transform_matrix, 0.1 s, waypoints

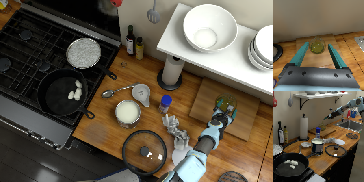R 442 -823 238, 39 -71 -59, -87 -49 0, 70. Camera 289 -280 1376, 32 -11 -94, -34 -94 0
matrix: 0.286 -0.874 0.393 0.442 -0.516 -0.486 -0.705 -0.823 0.807 -0.001 -0.590 0.238; gripper: 0.070

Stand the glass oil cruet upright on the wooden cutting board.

done
